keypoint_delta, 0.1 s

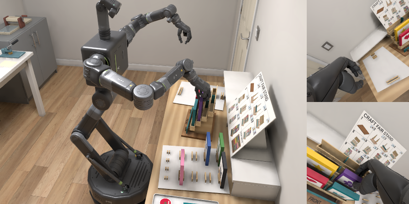R 260 883 1307, 1 100 1, 96 -1 -28, 11, tips 15 33 124, 24 59 126, 6 59 125, -10 42 56, -22 42 51. L 200 768 1831, 0 100 -1, -96 0 27, 16, tips 15 -31 124, 24 -62 126, 6 -63 125, -10 -40 66, -21 -39 60. Base. Camera 1128, -1 57 82, 100 1 0

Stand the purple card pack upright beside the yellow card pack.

R499503500510500498490500504t502520493i498490497m500492496r500500500l500500500 L500500500504500499495500502t500500500r500500500l500501500 B500500500
